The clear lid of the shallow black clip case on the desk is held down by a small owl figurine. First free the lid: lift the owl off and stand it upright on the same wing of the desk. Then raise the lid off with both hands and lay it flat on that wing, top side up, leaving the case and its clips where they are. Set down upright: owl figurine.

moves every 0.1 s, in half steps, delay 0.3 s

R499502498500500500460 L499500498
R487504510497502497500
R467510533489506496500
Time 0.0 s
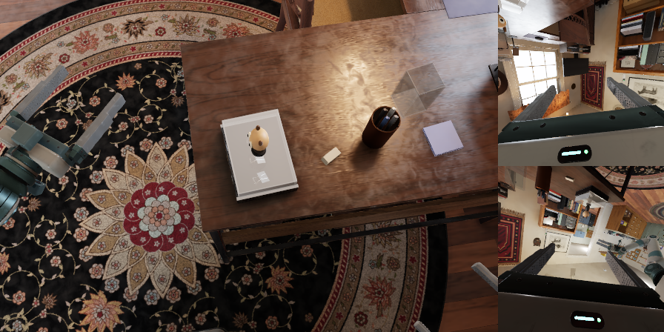C572 R582697259433507574427513433128e592748155 L427685350550507586414513549128e334727252

R443516559481510493500
R425524581476512491500
R413526593473514488500e507480567
R406528598472516486500e503478584
R404528599472516486500
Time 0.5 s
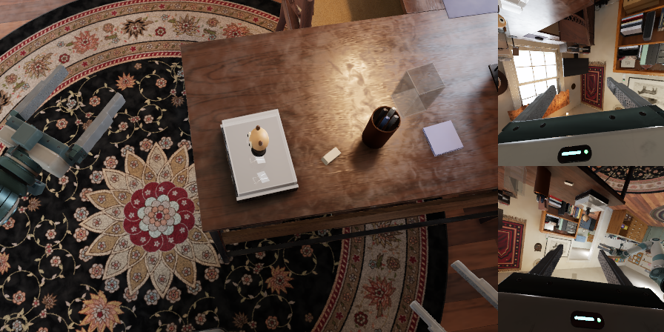C572 R576698265436514575425511434088e592747156 L427685350550507586414513549128e334727252

R404530599470518487500
R405530600470518487500
R404532599470518487500
R406532598467518486500e469458635
R406534598467518486500e459454642
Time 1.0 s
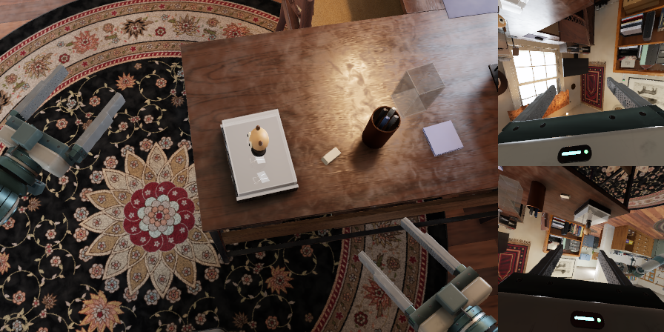C572 R557704285446535577420505441088e592743172 L427685350550507586414513549128e334727252

R408534597467518484500e449448644
R407536595467518484500
R406538593467520484500
R408540592465520485500
R408540592465520485500
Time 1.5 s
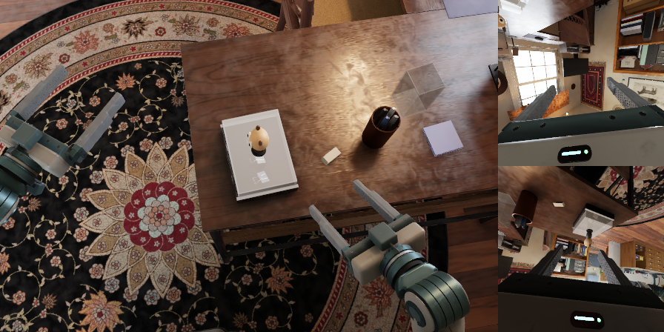C572 R538711306459556572413500450088e586736198 L427685350550507587414513548128e334727252

R409542590464520483500
R412542586464520483500e396424618
R416542580467518484500e395418607
R428536568472516486500e416414586
R444528552478512490500e438422566
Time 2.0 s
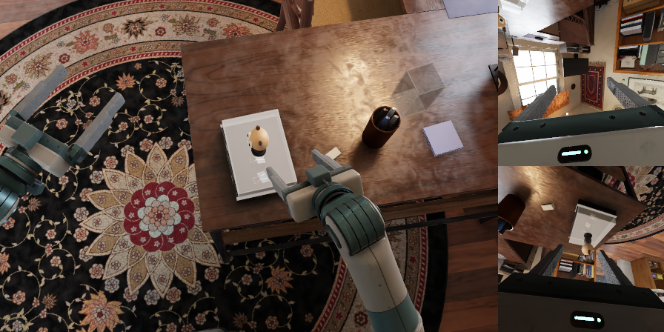C572 R519719325474576560407498462088e571723224 L427685350550507586414513548128e334727252

R465520534486508493500e457446541 L502500495
R481512517e474468525
hold
hold
hold
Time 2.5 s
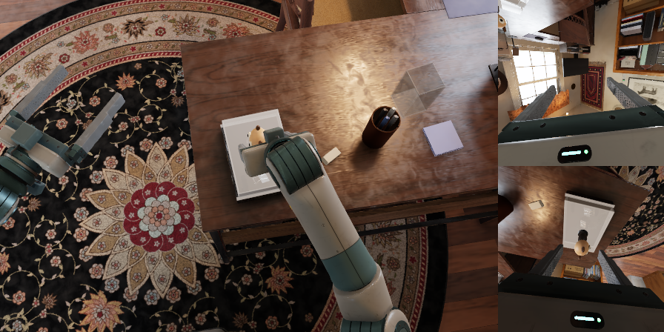C572 R507725337486587547404500471088e555709240 L427685350550507586414513549128e334727252

hold
hold
hold
R500500496
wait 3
R499518507
R495534518
R491550528500502500500
R488556532
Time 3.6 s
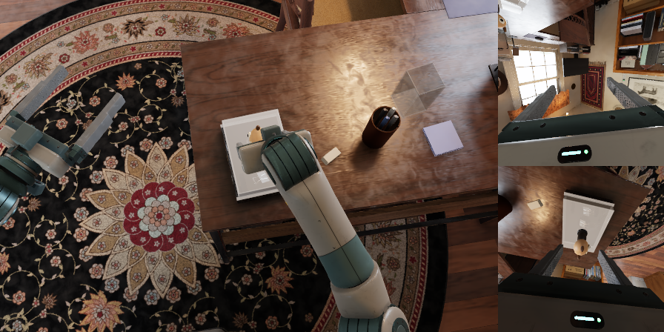C572 R506726338486587547404500471088e553708241 L427685350550507586414513549128e334727252

R489554529e481498506
R490544522e492490506
R496528515e500486504
hold
hold
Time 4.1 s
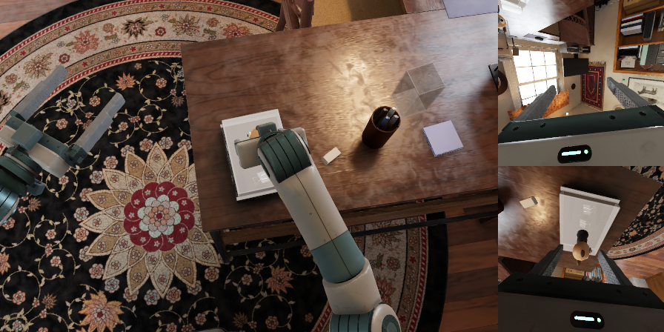C572 R504735343486588546404500472088e550709242 L427685350550507586414513549128e334727252

R501500497502500499460
R501500497500500500460
R501500497500500500460
R501500497500500500460
R498500496500500500460
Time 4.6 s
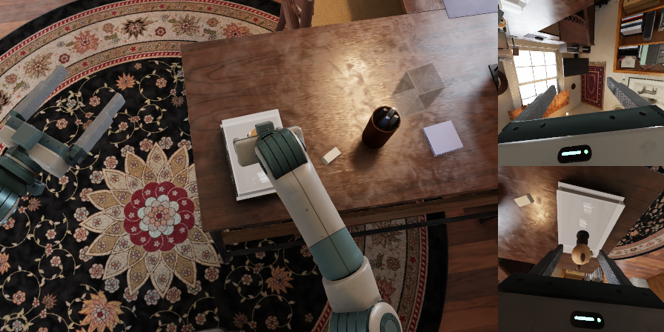C572 R504738345487587547404500472087e550708242 L427685350550507586414513549128e334727252

R498500496500500500490
R500496496500500500490
R501484497501500502490
R501468497
R501460497
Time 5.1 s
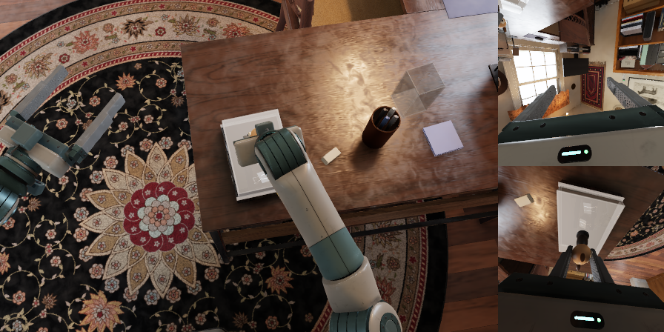C572 R504738345487587547404500472043e550708242 L427685350550507586414513549128e334727252

R499462498
R499474498
hold
hold
hold
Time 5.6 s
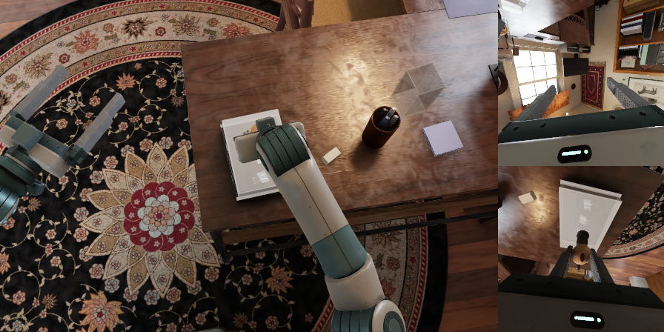C572 R504732345486587547404499472043e551705243 L427685350550507586414513549128e334727252

hold
R531500490 L512512503493496494460
R563500484 L525524511484490490460
R601502480 L541538518474484486460
R623504477 L553546524468482482460
R633504474 L556552527465478481460e557494601
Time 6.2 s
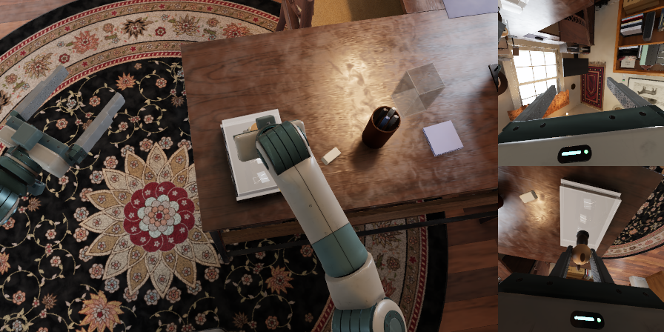C572 R504731345486587547404500472043e551704243 L427686350549508587414514548114e334727253

R639504472e573502458 L556554527464478479460e566494602
R639502472e570500457 L556556527462478480460e575498598
R641502471e567498459 L557558524461478478460e582504592
R641504471499500498500 L557558524461478478481e592514586
R641510471 L558558522461478478500e601522577
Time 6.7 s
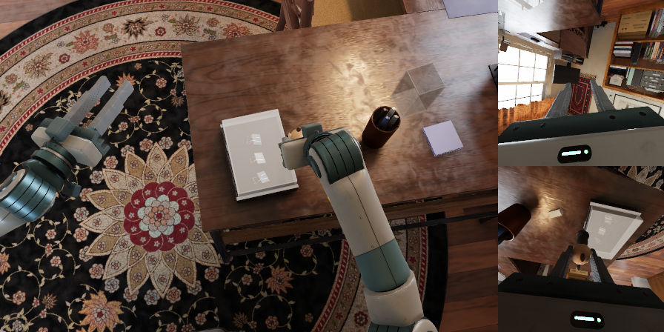C572 R528732341486587547404500472043e566706236 L437695356540521589412534532048e344729269

R635526474 L558556522461478478500e610528568
R623546475 L557556520462478480500e613530560
R588576482 L557556520462478480500e616532553
R554594489 L557554518464480479500
R523592494 L553552515464480479500
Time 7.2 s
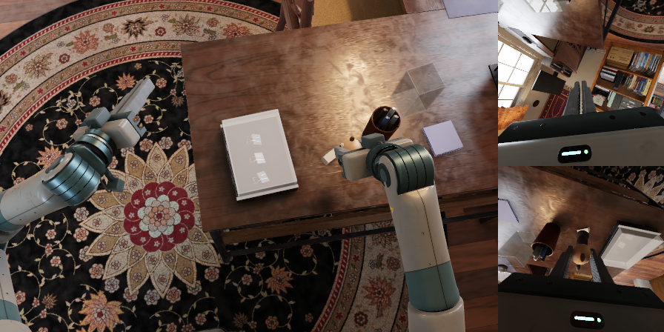C572 R556733336486587546404500472043e579706227 L448707362531539587416553506005e362733285

R509578496 L548548513467482480500
R503556497502500499500 L537538509473484484500
R500540496502500499528 L529528506479488488500
R500524496 L518516501
L510508498494496496500
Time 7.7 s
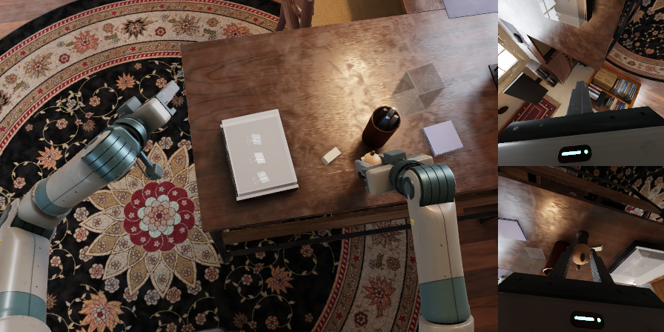C572 R568749335486588546404500472043e582713221 L459718366525556579425563479000e383739293

hold
hold
hold
hold
hold
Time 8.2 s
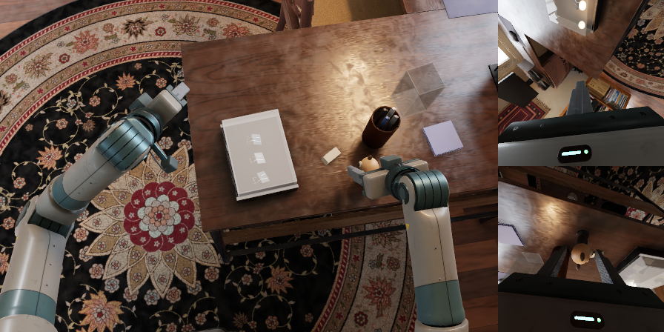C572 R568755334487587547404500472071e582716219 L463721367525562575430565469000e390740294

L500500496
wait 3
R501472493 L504504498495496498500
R502440486 L506508499489494494500
R499408478 L513512500482490489500
R489396472499496498500 L516516501475486485500
R476416471497486488500 L519518502473484484500
R463446473495476480460 L521520503472482482500
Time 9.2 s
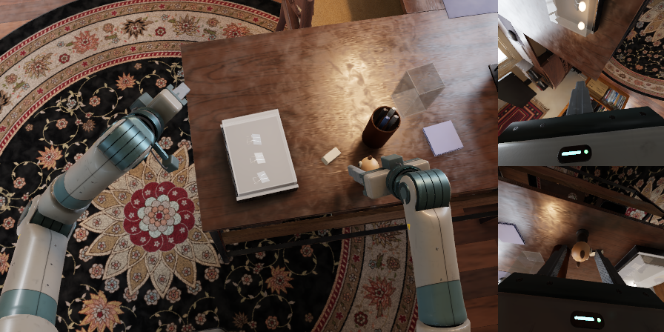C572 R568751334487587547404501472071e583714219 L463722367524563573432565466000e392740295

R452476476494468472460 L521520503470482483500e551490521
R445490477493464470460 L521520503470482483500e535480524
R439496477494464468470e483482525 L521520502470482483500e519472527
R436500476494464468500e479484525 L521520502471482485500e511468528
R436500476494464468500 L521518502470484483500e505468526
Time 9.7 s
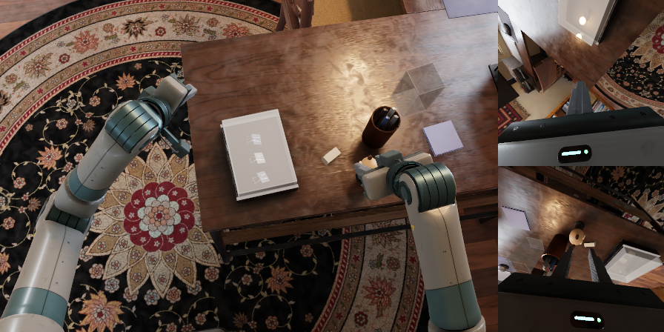C572 R563736329490589544408509462030e586707220 L467726368525573563444564448000e401741297

R438500475492464468500 L521518502470484483500e503468525
R436502476492464468500 L521518502472484482500e502468523
R436502476492464468500 L520518500472482482500e501470522
R436500476494464468500 L520518500470482483500e500470520
R437500478494464468500 L519516498470482483500e498470521
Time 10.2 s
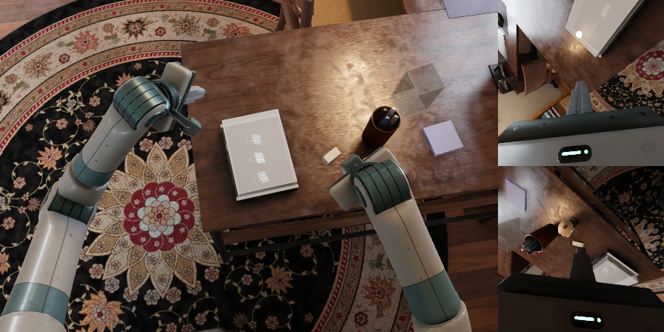C572 R551736325500592539424526440000e583704225 L471730369527582550459557429000e403735302

R437500478492464468500 L519518498470482483500e498470519
R437500478492464468500 L522518499470482483500e495472518
R435500479492464468500 L520516500470484483500e495472518
R437502478494464468500 L519516498470484483500e494474516
R438504480494464468500e468460532 L519516498472482482500e493474514
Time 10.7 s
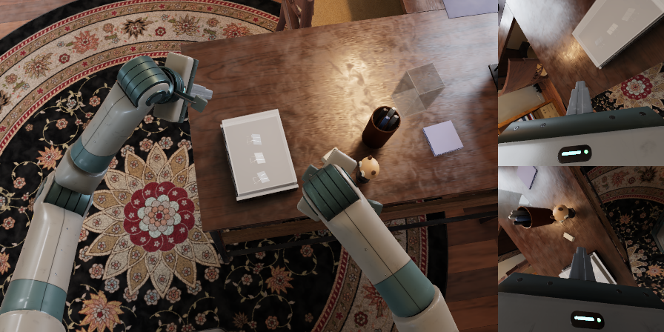C572 R538736320512592537450538422000e578700230 L475733370532588536475544414000e402730305

R441506481495464469500e470446531 L521518497472482482500e494478511
R441512481492464468500e467450533 L523520498472482482500e506486508
R443516480492464468500e461462531 L526522499469482481500
R441520481492464468500e455470531 L529524500469482481500
R443524482493464470500e458468528 L529526500470484483500
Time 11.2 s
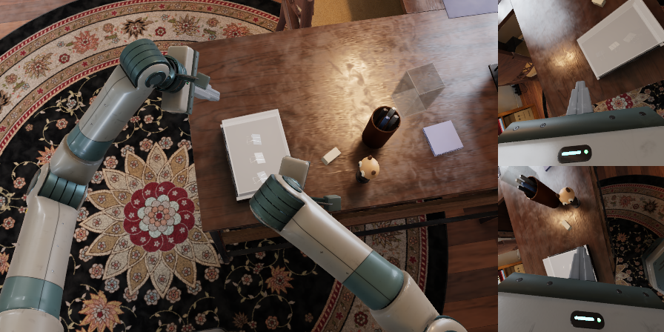C572 R525736317524590538480542412000e572693236 L479737370539589522491528404000e400725308

R444528484495464469500e456458529 L528526498472484482500
R446532483495466469500e453464528 L525524497473484484500
R450534483495468469500e451474527 L523524496475484485500
R454532486494470472500 L521520497478486486500
R464526488495474478500 L516518497482488489500
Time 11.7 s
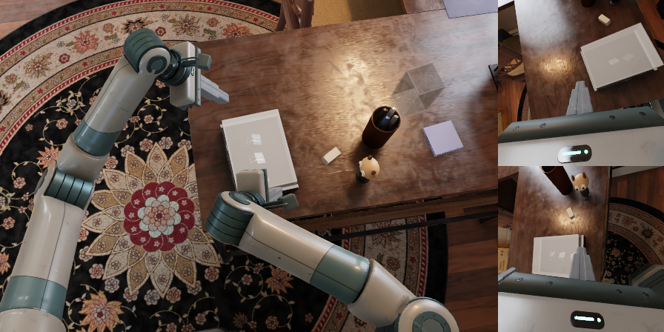C572 R513740314533585541513539409000e563686242 L485742371549587508505507400000e404726308

R472518491495480485500 L514512496485490491500
R481510493498488490500
hold
hold
hold
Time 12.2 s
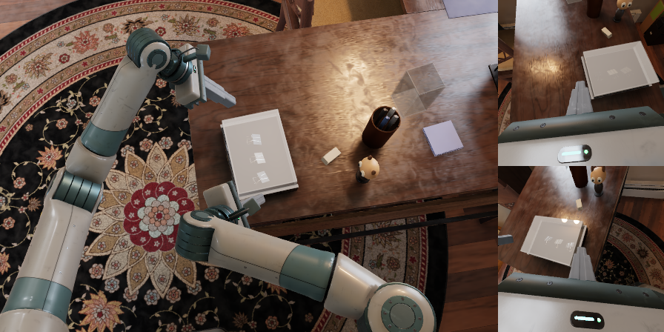C572 R504746311540580545537531413000e555683246 L488746371557582500514490401000e408729307

hold
R499526503 L503524492
R497548508 L504546485
R496556515 L505554478
R497546521 L505544473
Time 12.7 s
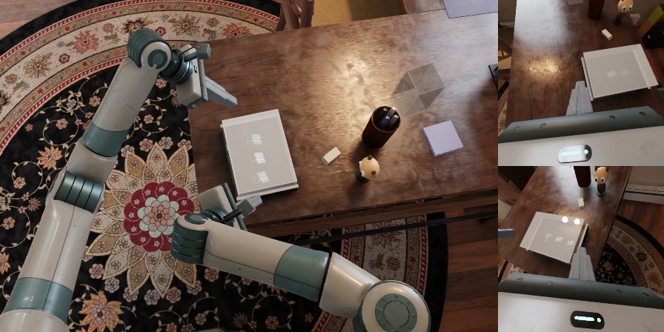C572 R503747311541579546540530413000e553683247 L489746370557582499516489402000e408730307

R495528522 L506526471
R497514521 L507512473
R496500515 L503500479
R497490508 L502490486
R498480505 L503480488
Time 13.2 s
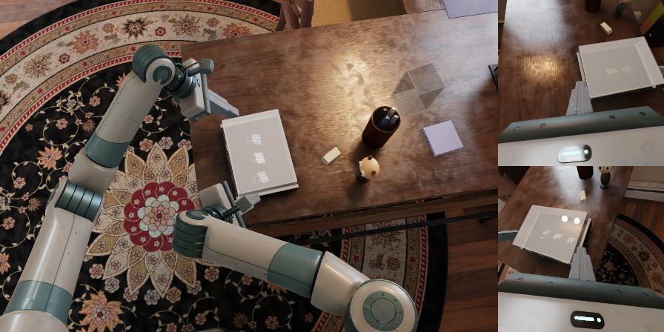C572 R502755315541579546540530413000e550688247 L490755366557582500516489402000e407735303

R498468505 L506470489
R498452505 L505456487
R498440505 L505444487
R498438505 L505442487497504499500
R498446505 L505450487
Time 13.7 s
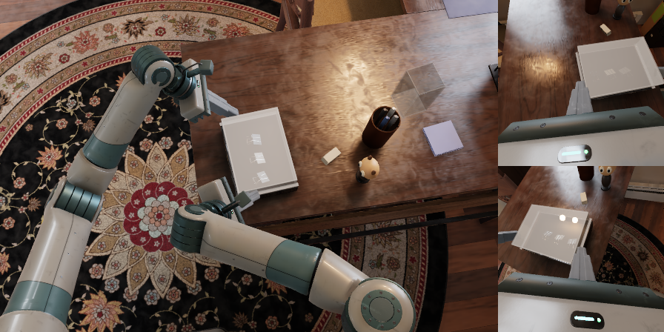C572 R502752316541579545540529413000e549686248 L490751366557582501517490402000e406735303

R498464505 L505468487
L503482488
hold
hold
L506500489
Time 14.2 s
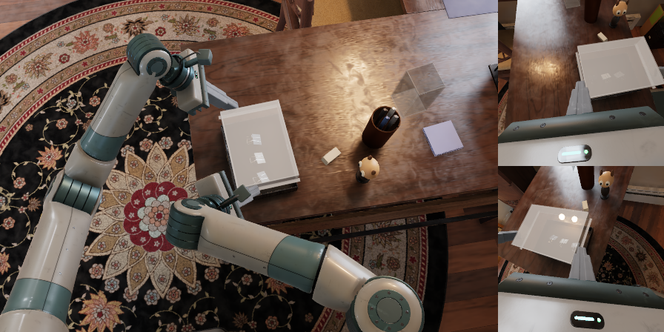C572 R502743316541580544540528413000e550680248 L490742366557582501517490402000e407731306

hold
R508498518504496500500 L511502499497500499500
R528498542504490500500 L521502521497494499500
R554500570504482500500 L532504547497486499500
R575498593503476501500 L542504569497480499500
R588498607503472501500 L549504583497478499500
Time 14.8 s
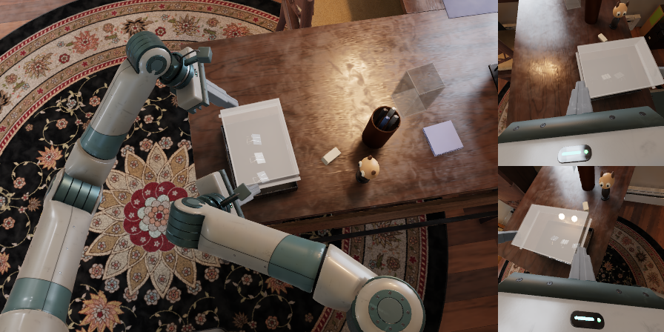C572 R503742317541579545540528413000e550679248 L490741367557582502517490402000e407730306

R591498612504470500500 L552504590497476499500
R592496614504470500500 L550504591497474499500
R592496614504470500500 L551504593499474498500
R594496615504470500500 L549504594499474498500
R593496613504470498500 L549504594500472500500
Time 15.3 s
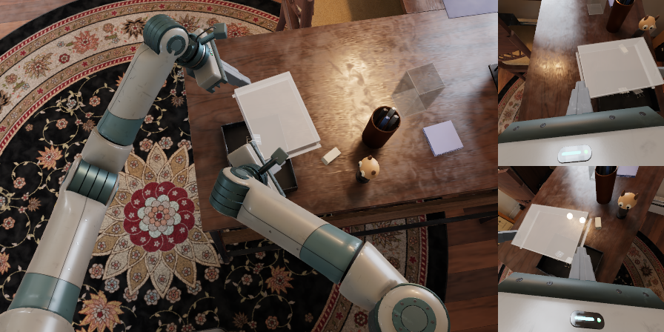C572 R518743335533580550553528420000e558677246 L498742383556582509532489406000e417724311

R588508605504472498500 L547514589500474500500
R578526590504476498500 L539532577502476499500
R559550566504482498500 L528552557503482501500
R535572539 L515572533503488501500
R514578522 L511576510
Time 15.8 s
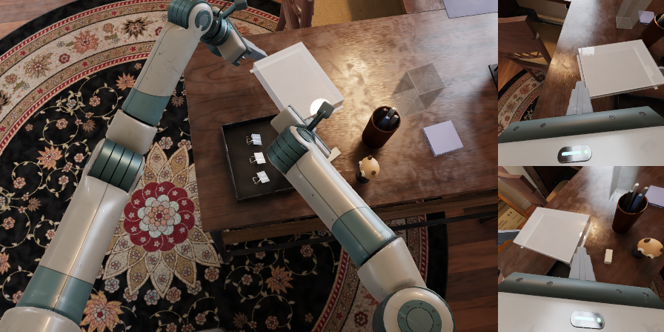C572 R536743358523580556568528432000e560678245 L508744403555582518548487413000e433712316

R499574512 L508572494
R493560510 L508560488
R493548508 L509546485
R491544504 L508534488
hold
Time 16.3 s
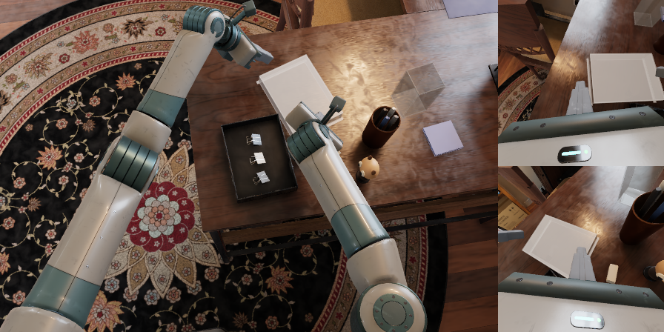C572 R541756367520579558572528437000e553687246 L511758408553582521553487416000e440709315

R493544503497500503500
R495544502 L501510502
R491544504 L499506503
hold
R494544501 L501504502
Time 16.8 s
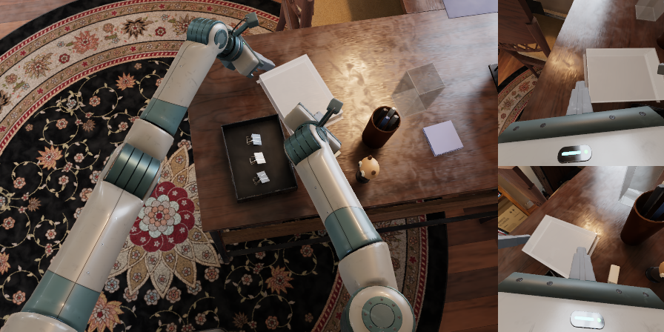C572 R541757367521577560573528437000e550689247 L512762406553582522553488416000e442711314

hold
hold
R494528501 L501504502500504500500
R493510503 L499502503502506499500
R493492503 L498500501504510498500
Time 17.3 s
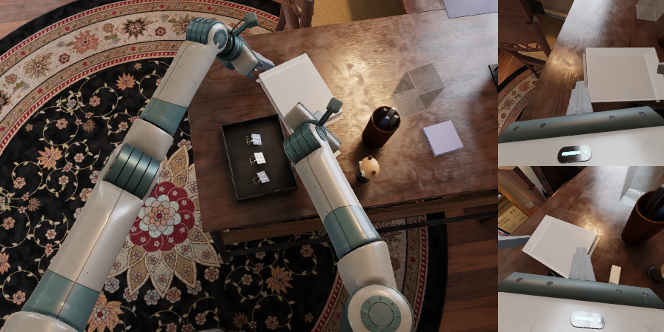C572 R541757368521577560572529437000e549689247 L512763406553582522554488416000e441712314

R491476500 L496498500505512498500
R490466478499506503500 L494496496505512498500
R486464454501512502500 L493492494505512498500
R484478430503516503500 L494492492505512498500
R484500422503520503500 L495496494505510498500
